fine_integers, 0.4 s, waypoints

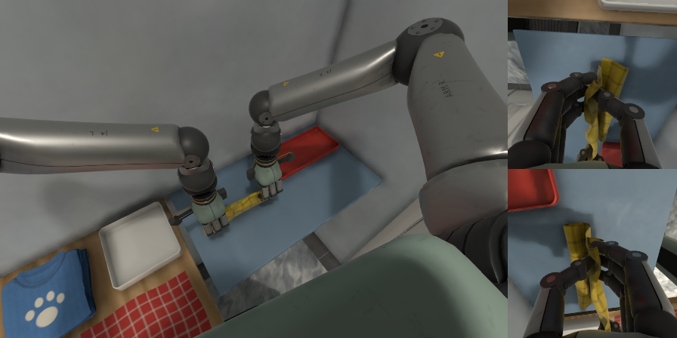R 471 -216 81, -6 -1 -100, -99 -14 6, 0, tips 0 -4 142, 23 6 144, 0 12 146, -23 5 144. L 427 -33 87, -3 0 -100, 99 16 -3, 0, tips 0 5 142, 23 -2 144, 0 -12 147, -23 -3 144. Base. Head -23 52. Camera 125 -30 704, 56 -24 -79, -39 -92 0
47081,-21614,8110,23410,-20252,-541,0,0,-446,14179,2303,650,14408,0,1184,14581,-2303,486,14385,42745,-3262,8681,-20252,-23730,313,0,0,532,14236,2303,-249,14402,0,-1156,14687,-2303,-315,14380,0,0,0,-3999,9106

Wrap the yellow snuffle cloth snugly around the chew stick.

54134,-20535,6963,22834,-19767,-1582,0,0,148,13888,2303,643,14408,0,564,14367,-2303,387,14386,49920,-2139,8987,-19842,-23265,1394,17,0,-114,13929,2303,-219,14401,0,-324,14388,-2303,-318,14357,11,9,0,-4001,9105
